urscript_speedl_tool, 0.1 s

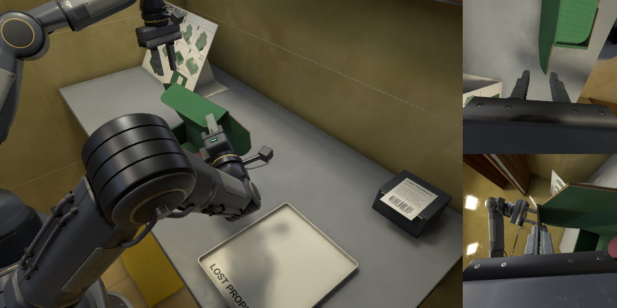R -53 416 614, -27 -19 94, 27 93 27, 2. L -189 386 835, 7 99 -8, -71 -1 -71, 34. Base. Camera 623, -1 65 76, 100 1 0

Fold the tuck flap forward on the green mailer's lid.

speedl(in_tool([0.011, -0.032, 0.008, -0.40, 0.01, 0.75]), a=5) # right
rq_move(255) # right
speedl(in_tool([0.000, 0.000, 0.000, 0.00, 0.00, 0.00]), a=5) # left
rq_move(175) # left
set_base([0.000, 0.000, 0.00])
